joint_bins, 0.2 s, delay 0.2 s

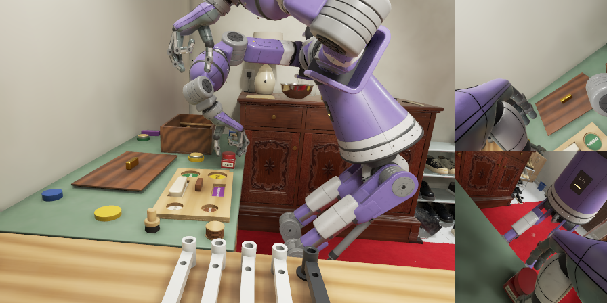R joints 127 -14 -122 72 -41 83 48, 358 101 809, 0 0 -100, -93 -36 0, 51, tips 15 14 124, 23 80 126, 6 80 125, -10 40 66. L joints 143 82 -82 127 85 -85 44, 441 298 1072, 0 0 -100, -100 2 0, 45, tips 15 -9 125, 21 -71 127, 4 -67 126, -10 -40 66. Torso joints 360. Base. Camera 285 1036 1072, 8 -96 -27, -100 -9 4

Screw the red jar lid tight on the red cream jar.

124 129 132 127 123 130 132 96 128 130 128 128 124 128 128 125 129 128 128 128 128 128 128 128 128 128 128 118 128 128 128 128 128 128 128 128 128 128 128 128 129 128 128 128
